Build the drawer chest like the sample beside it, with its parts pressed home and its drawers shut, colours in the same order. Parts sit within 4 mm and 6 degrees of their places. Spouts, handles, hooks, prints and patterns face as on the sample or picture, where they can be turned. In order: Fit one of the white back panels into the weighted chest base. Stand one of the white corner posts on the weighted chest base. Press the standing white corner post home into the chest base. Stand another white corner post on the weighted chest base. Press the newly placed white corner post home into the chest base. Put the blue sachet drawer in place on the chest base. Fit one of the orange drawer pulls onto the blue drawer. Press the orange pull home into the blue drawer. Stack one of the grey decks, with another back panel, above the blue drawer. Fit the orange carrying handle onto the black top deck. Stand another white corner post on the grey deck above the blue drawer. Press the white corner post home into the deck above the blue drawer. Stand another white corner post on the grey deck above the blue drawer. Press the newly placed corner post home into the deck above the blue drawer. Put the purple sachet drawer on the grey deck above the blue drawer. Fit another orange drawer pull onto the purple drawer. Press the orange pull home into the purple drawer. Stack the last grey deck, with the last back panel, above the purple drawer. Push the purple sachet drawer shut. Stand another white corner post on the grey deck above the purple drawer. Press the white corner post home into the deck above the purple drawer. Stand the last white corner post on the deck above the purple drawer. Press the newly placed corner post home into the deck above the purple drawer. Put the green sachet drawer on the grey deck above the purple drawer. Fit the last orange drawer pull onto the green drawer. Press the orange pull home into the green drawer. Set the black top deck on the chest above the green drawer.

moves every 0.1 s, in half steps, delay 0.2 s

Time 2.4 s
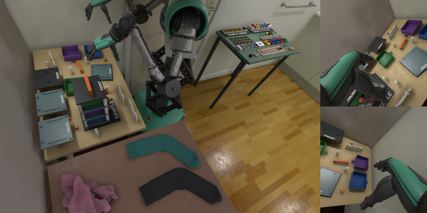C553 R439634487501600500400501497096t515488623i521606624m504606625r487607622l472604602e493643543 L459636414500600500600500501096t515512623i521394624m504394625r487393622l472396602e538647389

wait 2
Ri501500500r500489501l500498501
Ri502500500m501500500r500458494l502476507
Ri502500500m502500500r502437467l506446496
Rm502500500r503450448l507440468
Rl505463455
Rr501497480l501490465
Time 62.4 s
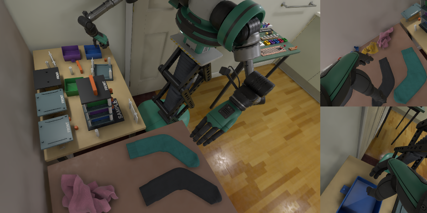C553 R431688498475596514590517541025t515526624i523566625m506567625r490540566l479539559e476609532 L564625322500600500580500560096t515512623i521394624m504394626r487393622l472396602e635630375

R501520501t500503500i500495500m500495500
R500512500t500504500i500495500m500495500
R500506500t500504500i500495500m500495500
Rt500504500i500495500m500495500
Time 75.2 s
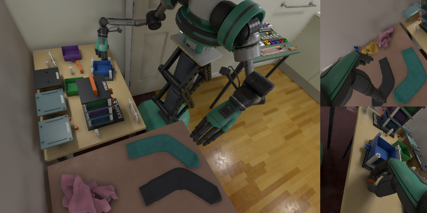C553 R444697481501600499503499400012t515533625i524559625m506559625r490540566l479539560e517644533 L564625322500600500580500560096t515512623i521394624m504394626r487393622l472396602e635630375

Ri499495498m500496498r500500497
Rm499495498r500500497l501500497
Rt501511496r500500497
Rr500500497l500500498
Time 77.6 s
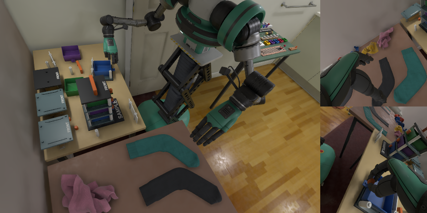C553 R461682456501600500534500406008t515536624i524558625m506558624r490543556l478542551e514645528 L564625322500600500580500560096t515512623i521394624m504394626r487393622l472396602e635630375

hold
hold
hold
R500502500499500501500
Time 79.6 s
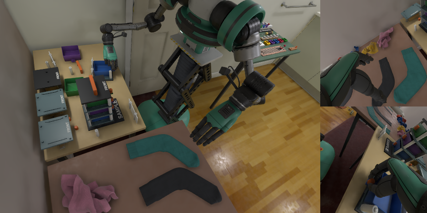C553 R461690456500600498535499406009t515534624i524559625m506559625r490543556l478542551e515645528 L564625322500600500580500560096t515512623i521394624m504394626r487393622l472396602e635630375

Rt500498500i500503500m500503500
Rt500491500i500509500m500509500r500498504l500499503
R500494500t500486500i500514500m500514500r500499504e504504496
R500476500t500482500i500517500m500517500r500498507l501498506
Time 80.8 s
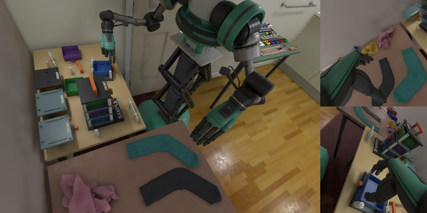C553 R459670456500600503514503401058t515510624i524583625m506583625r490541565l478540558e514645528 L564625322500600500580500560096t515512623i521394624m504394626r487393622l472396602e635630375

R490482496506536497500
R492486494507538499500
R494490494507538499500
R494494494507536499500
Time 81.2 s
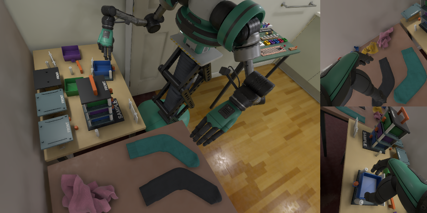C553 R457665455503600507486508401058t515510624i524583625m506583625r490540566l479539559e515646525 L564625322500600500580500560096t515512623i521394624m504394626r487393622l472396602e635630375

R494496494506536497500
R496498493506538497500
R496502493506538497500
R496504493506536497500
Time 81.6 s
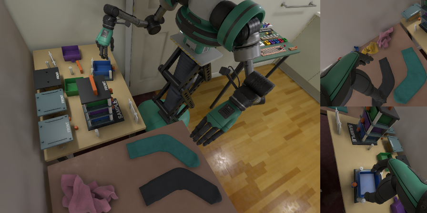C553 R456664454508599511459513410058t515510624i524583625m506583625r490540566l479539559e516647522 L564625322500600500580500560096t515512623i521394624m504394626r487393622l472396602e635630375

R496504493506536497500
R494506494506536497500
R494508494506536494500
R494512497506536494500e510506470
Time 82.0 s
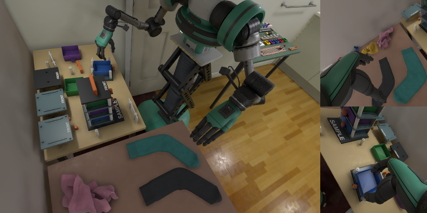C553 R455665453514598512437518425058t515510624i524583625m506583625r490540566l479539559e517649518 L564625322500600500580500560096t515512623i521394624m504394626r487393622l472396602e635630375

R494514497504538496500e513506473
R494518500504538496500
R493524501504536496500e500502494
R493534504504536496500e496498507
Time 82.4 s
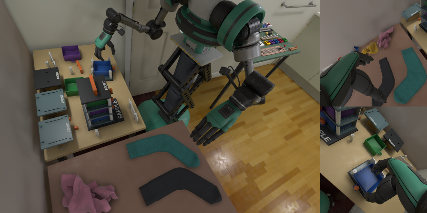C553 R454668452521597511419524446058t515510624i524583625m506583625r490540566l479539559e519650512 L564625322500600500580500560096t515512623i521394624m504394626r487393622l472396602e635630375

R492544508504536496500e501500504
R493556510504530496500
R496568507504522496500
R499562504501512499500e510502510
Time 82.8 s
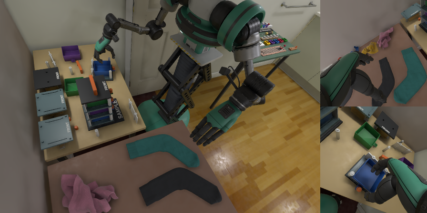C553 R453676453527596508409528470058t515510624i524583625m506583625r490540566l479539559e520650513 L564625322500600500580500560096t515512623i521394624m504394626r487393622l472396602e635630375

R499548501e506500514
R499526501e503500508
R500508500
hold
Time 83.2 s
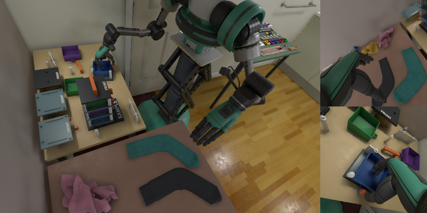C553 R452688454529595507407530477058t515510624i524583625m506583625r490540566l479539559e521650514 L564625322500600500580500560096t515512623i521394624m504394626r487393622l472396602e635630375

hold
R501502499500502500500
R501504499
R501510499499502499500
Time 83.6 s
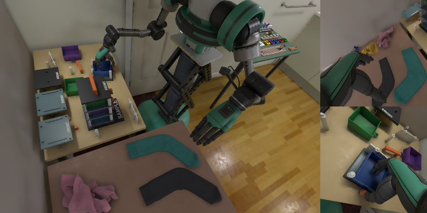C553 R452688454529595507407530477058t515510624i524583625m506583625r490540566l479539559e521650514 L564625322500600500580500560096t515512623i521394624m504394626r487393622l472396602e635630375

R500514500
R501518501501500499500
R504522501
R506526503501500499500i499501500
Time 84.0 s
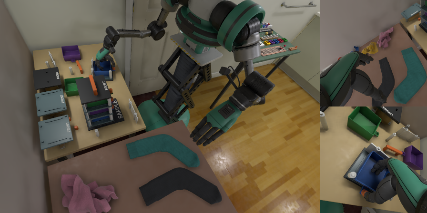C553 R453690453530595506407530478059t515509624i524583625m506583625r490540566l479539559e522650514 L564625322500600500580500560096t515512623i521394624m504394626r487393622l472396602e635630375

R507532504503500497500t501504501
R508536506i500502501
R508538506t502506501i500503501
R510538507t503508501i500504501m501501501
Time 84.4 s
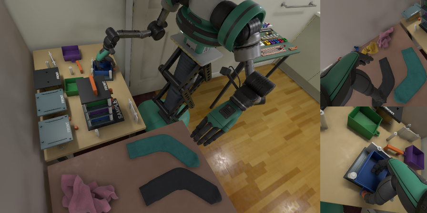C553 R452691453530595506407531479061t513506624i523581625m506583625r490540566l479539559e521650513 L564625322499600500580501560096t515512623i521394624m504394626r487393622l472396602e635630375

Rt503509501i500505501
Rt503510501i500506501
Rt503511501
R510536507t504512501i501507500
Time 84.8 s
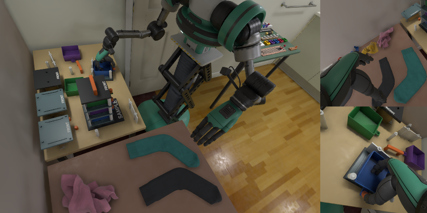C553 R452691453531595506407531479061t514505624i523581625m506583625r490540566l479539559e521650513 L564625322499600500580501560096t515512623i521394624m504394626r487393622l472396602e635630375

R508524506t504512501m500502500
R507510504501500501500t504513501i501507500
R503500503499500504500t504512501m499500500
R499494501m500499500
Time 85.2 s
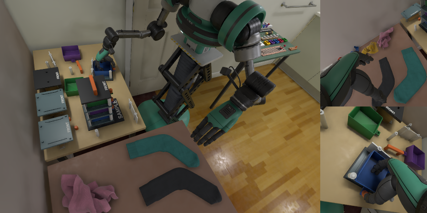C553 R453691453531595507408532479060t514508624i524583626m507584625r490540566l479539559e521650513 L564625322499600500580501560096t515512623i521394624m504394626r487393622l472396602e635630375

R497492500m500499500
R499488499i499498500
R499478499t501503500i499496500
R499462499t499498500
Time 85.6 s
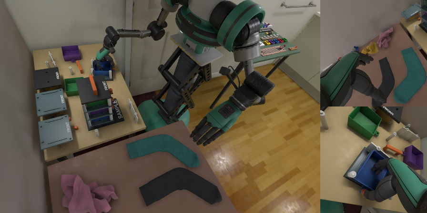C553 R453689454530595506407531478055t517516625i524588626m506584625r490540566l479539559e521650514 L564625322500600500580500560096t515512623i521394624m504394626r487393622l472396602e635630375

R499444493t498493500
R499434482t497492499i500499500
R496438456497498500500e465490468
R494450429499496501500e449484466
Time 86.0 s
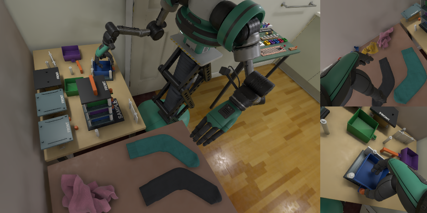C553 R452680452529595506407530478055t516514625i523584626m506584625r490540566l479539559e518650511 L564625322500600500580500560096t515512623i521394624m504394626r487393622l472396602e635630375

R496472414499494504500t500499500e453482459
R496492408499494507500e460484460
R496506408497494508500e466482463
R494516412496496510500e467482468
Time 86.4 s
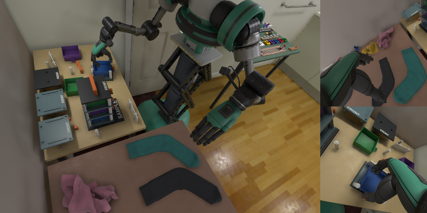C553 R451671437527596506407528475059t515510624i523584626m506584625r490540566l479539559e509646503 L564625322500600500580500560096t515512623i521394624m504394626r487393622l472396602e635630375

R491522424496496510500e470482473
R489528438497496508500e482486473
R489528458497498506500e491492477
R491526472499500504500e493494487
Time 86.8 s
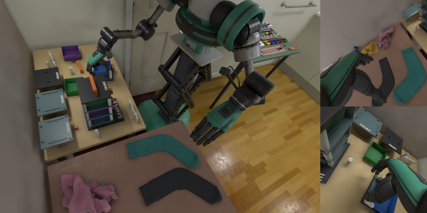C553 R449675419520598506407521471059t515510624i523584626m506584625r490540566l479539559e502642496 L564625322500600500580500560096t515512623i521394624m504394626r487393622l472396602e635630375

R496518487e493496499
R497506497499500501500
hold
R501500501
